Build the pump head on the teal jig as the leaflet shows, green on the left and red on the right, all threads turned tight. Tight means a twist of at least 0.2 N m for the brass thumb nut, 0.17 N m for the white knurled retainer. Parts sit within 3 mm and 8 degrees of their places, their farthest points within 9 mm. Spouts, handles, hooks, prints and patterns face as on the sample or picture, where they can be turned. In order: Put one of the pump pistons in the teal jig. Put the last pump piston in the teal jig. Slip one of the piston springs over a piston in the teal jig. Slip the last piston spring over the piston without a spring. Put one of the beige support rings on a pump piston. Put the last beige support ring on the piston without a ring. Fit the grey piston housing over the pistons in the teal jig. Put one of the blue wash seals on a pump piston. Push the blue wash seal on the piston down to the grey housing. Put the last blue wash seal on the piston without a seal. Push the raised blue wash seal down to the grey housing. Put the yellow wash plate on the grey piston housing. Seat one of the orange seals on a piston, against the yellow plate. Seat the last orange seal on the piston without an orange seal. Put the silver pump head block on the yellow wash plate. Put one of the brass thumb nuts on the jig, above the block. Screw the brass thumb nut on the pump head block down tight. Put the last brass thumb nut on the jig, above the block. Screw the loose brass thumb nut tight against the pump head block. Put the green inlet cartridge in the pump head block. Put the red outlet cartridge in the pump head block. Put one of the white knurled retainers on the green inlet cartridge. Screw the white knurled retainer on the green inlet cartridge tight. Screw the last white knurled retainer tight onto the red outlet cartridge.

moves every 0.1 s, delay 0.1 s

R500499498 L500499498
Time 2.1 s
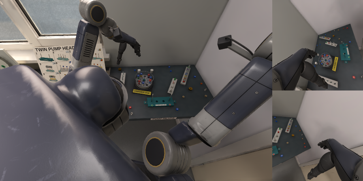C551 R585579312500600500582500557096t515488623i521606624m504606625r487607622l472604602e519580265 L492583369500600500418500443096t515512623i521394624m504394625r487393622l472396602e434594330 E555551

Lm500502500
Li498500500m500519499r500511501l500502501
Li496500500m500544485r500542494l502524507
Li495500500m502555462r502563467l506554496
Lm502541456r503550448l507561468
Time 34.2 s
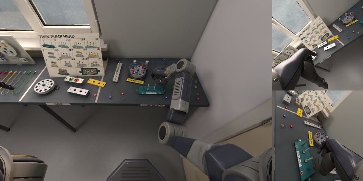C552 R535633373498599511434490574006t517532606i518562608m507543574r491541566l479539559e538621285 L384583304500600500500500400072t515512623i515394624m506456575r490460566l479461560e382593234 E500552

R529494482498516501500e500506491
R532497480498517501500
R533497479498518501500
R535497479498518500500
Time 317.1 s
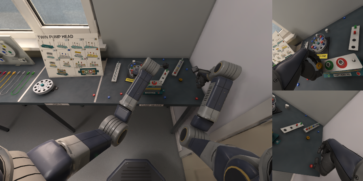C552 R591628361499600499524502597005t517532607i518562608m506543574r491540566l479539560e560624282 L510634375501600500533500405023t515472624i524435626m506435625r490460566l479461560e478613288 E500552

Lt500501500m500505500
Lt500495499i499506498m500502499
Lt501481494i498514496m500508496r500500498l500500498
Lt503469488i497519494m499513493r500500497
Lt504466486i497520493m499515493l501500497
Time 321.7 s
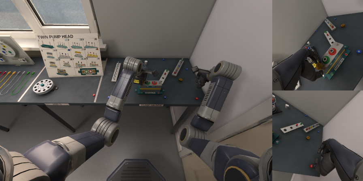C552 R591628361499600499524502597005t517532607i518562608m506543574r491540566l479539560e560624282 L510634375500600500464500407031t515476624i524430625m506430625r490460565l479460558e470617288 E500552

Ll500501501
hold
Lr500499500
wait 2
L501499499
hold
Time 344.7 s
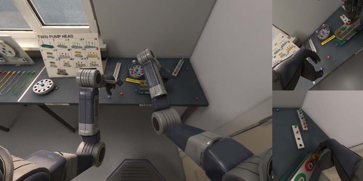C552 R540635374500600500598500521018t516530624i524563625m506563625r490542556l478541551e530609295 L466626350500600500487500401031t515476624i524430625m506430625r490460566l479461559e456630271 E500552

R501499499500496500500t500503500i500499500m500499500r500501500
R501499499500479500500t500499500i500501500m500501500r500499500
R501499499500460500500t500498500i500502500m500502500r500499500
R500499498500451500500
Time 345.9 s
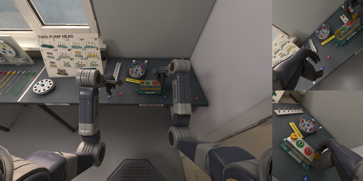C552 R540635374500600500465500594023t516527624i524566625m506566625r490542556l478541551e550622286 L466626350500600500487500401031t515476624i524430625m506430625r490460566l479461559e456630271 E500552

R500500499500453501500t499505500i499496500m500496500r500499510l501498508
R500499499500471501500t499506500i499495500m500495500
R500499499500493500500i500495500m500498500
R499499498500520500500t500504499i500498499
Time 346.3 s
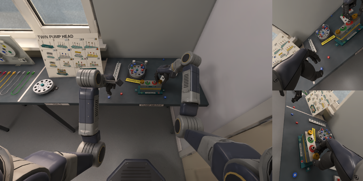C552 R540635374500600499422500563020t516529625i524564626m506564626r490540565l479539559e554617292 L466626350500600500487500401031t515476624i524430625m506430625r490460566l479461559e456630271 E500552

R499500498500540500500t500508497i499496498m500497498r500500498l500500499
R500500499500549500500t501512496i499495498m500494497r500500497l500500497
R500499499500550500500r500500497
R500499499501550499500t502511497r500500497l501500497
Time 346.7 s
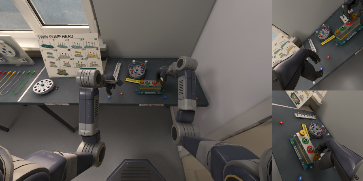C552 R540635374499600499469501595018t514530624i524564625m506564625r490540564l479539557e549623284 L466626350500600500487500401031t515476624i524430625m506430625r490460566l479461559e456630271 E500552

R500499499500550499500r500500497
R500498500500550500500t503510497r500500497l501501498
R500499500500551500500i498494498r500500497l500501498
R500499499500551500500
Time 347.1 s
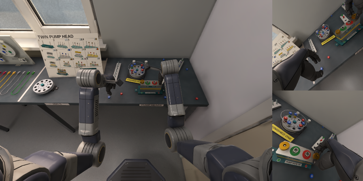C552 R540635374499600499542501591018t515530624i524563625m506564625r490540560l479540554e541622284 L466626350500600500487500401031t515476624i524430625m506430625r490460566l479461559e456630271 E500552

R500498499500550499500t502511497m500495498r500501497l500500498
R501498499500550499500
R501498499501547499500t501508498i499496499m500496499l500500499
R501498499501529500500t500503500i500499500m500499500r500500501l500500501
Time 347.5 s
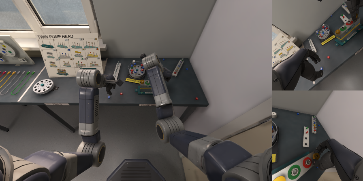C552 R540635374500600500593500538018t516530624i524564625m506563625r490541557l479540552e532612294 L466626350500600500487500401031t515476624i524430625m506430625r490460566l479461559e456630271 E500552

R501498499500507500500t500499500i500501500m500501500
R501499499500481500500t500498500i500502500m500502500r500499501
R501499499500460500500
R501499498500451500500
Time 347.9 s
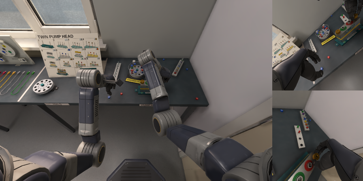C552 R540635374500600500594500533022t515528625i524565625m506565625r490541559l479540553e532612293 L466626350500600500487500401031t515476624i524430625m506430625r490460566l479461559e456630271 E500552

R500500499500450500500
R500500499500450500500
R500500499500450500500r500500502l500500501
R500499499500450501500
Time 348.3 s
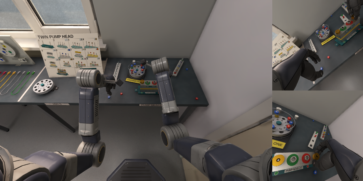C552 R540635374500600500538500592024t515527624i524566625m506566625r490540559l479540553e543623283 L466626350500600500487500401031t515476624i524430625m506430625r490460566l479461559e456630271 E500552

R501499499500450501500l500500502
R501500499500450500500r500500502
R500500499500449500500
R500499499500449501500m500501500r500500502l500500502
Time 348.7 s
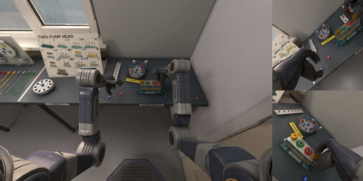C552 R540635374500600499465501594023t515527624i524566625m506566625r490540561l478540555e550622286 L466626350500600500487500401031t515476624i524430625m506430625r490460566l479461559e456630271 E500552

R500499499500453501500r500500502
R500499499501471501500r500500502
R500499499501490500500r500500502l501500501
R499499498500498500500
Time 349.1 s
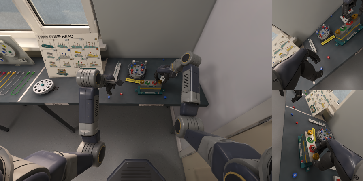C552 R540635374499600500422499562024t515527624i524566625m506567625r490540564l478540557e555617292 L466626350500600500487500401031t515476624i524430625m506430625r490460566l479461559e456630271 E500552

hold
Rt500504500i500496500m500496500r500500502l500499502
Rt500505500i500495500m500495500
R500500499500504500500t500502500i500495500m500495500
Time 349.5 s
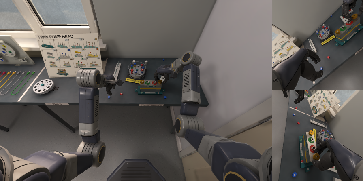C552 R540635374500600500421500561021t516528625i524564625m506565626r490540566l479539559e555617293 L466626350500600500487500401031t515476624i524430625m506430625r490460566l479461559e456630271 E500552

R500500499500522500500t500503499i500499499m500499499
R500500499500540499500t500508498i499498499m500497498r500500498l500500499
R500500499500548500500t501512497i499496499m500496498r500500497l501500497
R500499499500550500500i499495499m500495498
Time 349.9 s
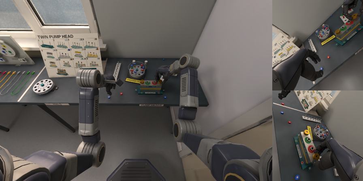C552 R540635374500600500452500588019t515530624i524564625m506564625r490540565l479539559e551622285 L466626350500600500487500401031t515476624i524430625m506430625r490460566l479461559e456630271 E500552

R500499499500551500500t502512497i499494498m500494498r500500497l501501497
R500499500500550500500t502511497i499493498r500500497e479500496
R500499499500550500500l500500498
R500499499500551499500r500500497l500500498
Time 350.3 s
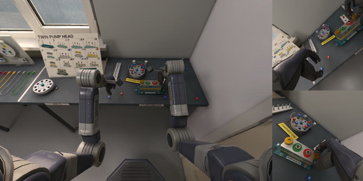C552 R540635374499600500524501597018t515530624i524563625m506564625r491540562l479540555e542623283 L466626350500600500487500401031t515476624i524430625m506430625r490460566l479461559e456630271 E500552

R501499499500551499500
R501499499500550500500r500500497l500501498
R501499499500550500500
R501499499500547499500t502508498i499495499m500496499
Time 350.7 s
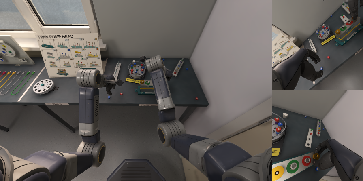C552 R540635374499600500584501554018t515530624i524563625m506564625r491540559l479540553e533615291 L466626350500600500487500401031t515476624i524430625m506430625r490460566l479461559e456630271 E500552

R501499499500529499500t501503500i500498500m500499500r500500501
R501499499500507500500t500499500i500501500m500501500l500499501
R501499498500481501500t500498500i500502500m500502500
R501499498500460501500i500503500m500503500
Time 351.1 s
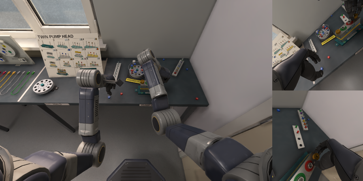C552 R540635374500600500596500527021t515528625i525564626m506565626r491540559l479540553e532612293 L466626350500600500487500401031t515476624i524430625m506430625r490460566l479461559e456630271 E500552

R500499499501451500500m500502500
R500500499501450500500
R500500499500450500500r500500502l500500502
R501499499500450500500i499500500r500500503l500500503
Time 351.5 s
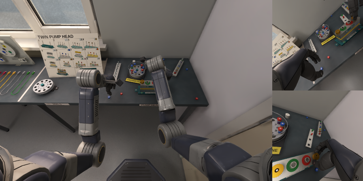C552 R540635374500600500555500583024t515528625i525566626m506567626r491540559l479539553e540622284 L466626350500600500487500401031t515476624i524430625m506430625r490460566l479461559e456630271 E500552

R501499499500449500500r499500503l500500503
R500499499500449500500r499501503l501500504
R500500499500450500500r500501503l501499502
R500500500500450501500r500500502l500500502
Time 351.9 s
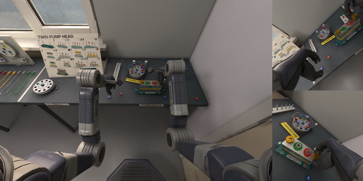C552 R540635374500600499483501598024t515528625i524566626m506567626r490540563l479539558e548623284 L466626350500600500487500401031t515476624i524430625m506430625r490460566l479461559e456630271 E500552

R501499500500450501500r500500502l500500501
R501499499501453501500t500505500i500494500m500495500l500500501
R500499499500471501500t500501500m500494500
R500499499500493500500i500493500m500494500
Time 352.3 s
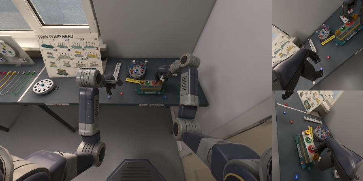C552 R540635374500600500427500569023t515528625i524565626m506566626r490540566l479539559e553618291 L466626350500600500487500401031t515476624i524430625m506430625r490460566l479461559e456630271 E500552

R500499498500520500500t499504499i500497499m500499499
R500500498500540500500t500510498i499496498m500498498r500500499l500500499
R500500498500549500500t501514496i499495497m500496497r500500497l501500497
R500499499500550500500i498494498m500494498
